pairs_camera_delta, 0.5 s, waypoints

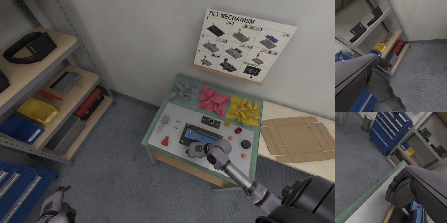R 150 257 842, 4 43 90, -99 -10 9, 2, tips 15 36 124, 20 46 120, 5 61 125, -12 43 56, -28 40 51. L -447 408 664, 0 50 87, 58 71 -41, 96, tips 15 12 123, 26 -105 124, 5 -106 125, -16 -106 122, -40 -102 103. Base. Head -36 60. Camera 1668, 0 -50 -87

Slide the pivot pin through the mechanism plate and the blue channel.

R: position x=+8 y=-16 z=+9 grip=-2 thumb thumb_x=+0 thumb_y=+19 thumb_z=-7 index index_x=+0 index_y=-1 index_z=-1 middle middle_x=+0 middle_y=-20 middle_z=-11 ring ring_x=+0 ring_y=-1 ring_z=+0 little little_x=+0 little_y=-1 little_z=+1 | L: position x=+0 y=+0 z=+0 | base forward=+0 left=+0 turn_left=+0.0 | head pan=+0.1 tilt=+0.0
